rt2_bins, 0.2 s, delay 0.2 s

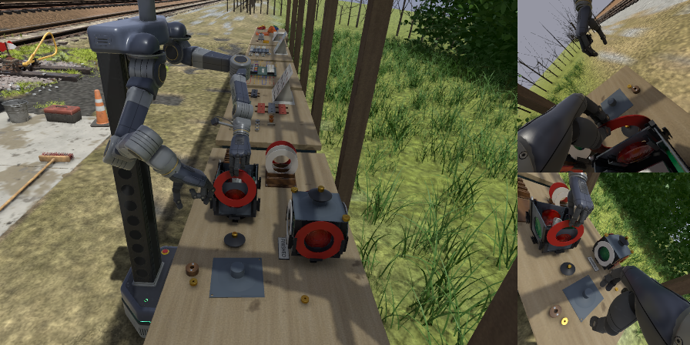R 294 -572 301, 0 0 -100, 87 50 0, 58, tips 15 10 124, 24 83 125, 6 83 125, -10 40 66, -21 39 59. L 390 -285 243, 0 -14 -99, -1 99 -14, 0, tips 15 -41 123, 24 -52 125, 6 -52 124, -10 -43 56, -22 -42 50. Base. Camera 480 -1352 841, 0 87 -48, 100 3 5

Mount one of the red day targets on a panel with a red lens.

0 128 128 128 128 128 128 103 128 128 128 128 128 128 128 128 128 128 128 128 128 128 128 128 128 124 128 128 128 255 128 128 128 128 128 128 128 128 128 128 128 128 128 128 128 128 128 128
